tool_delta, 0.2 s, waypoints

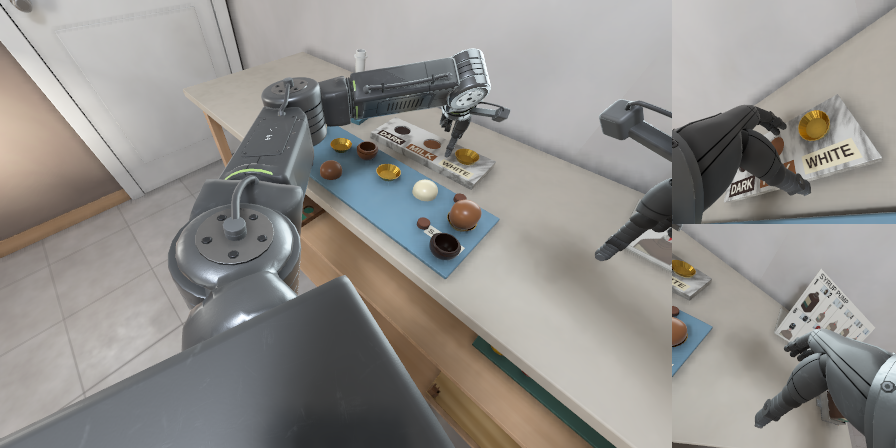R 331 239 182, 0 100 0, 88 0 47, 81, tips 13 -10 103, 18 89 104, 3 90 105, -11 90 102, -24 88 86. L 279 367 557, 1 100 1, -49 1 -87, 74, tips 13 4 105, 20 -83 105, 5 -83 105, -8 -34 56, -18 -33 50. Base. Camera 445, 0 77 64, 100 0 0

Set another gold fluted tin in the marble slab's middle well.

R500500500500500500500 L448548498498500500501t500500500i500500500m500499500r500500500l500500498 B500499500
